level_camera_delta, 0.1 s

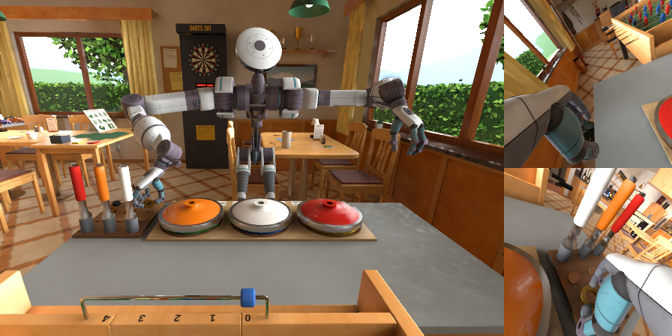R -438 461 941, 1 100 -1, -79 0 -61, 24, tips 25 27 133, 25 88 136, 9 55 80. L 607 203 944, 1 100 1, -35 -1 94, 50, tips 22 -23 153, 30 -93 154, 6 -93 154. Base. Camera 505, 0 29 96, 100 -1 0

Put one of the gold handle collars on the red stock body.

R514450499500498499485t500507499i501493498m500500500 L500500500t500500500i500500500m500500500 B500500500
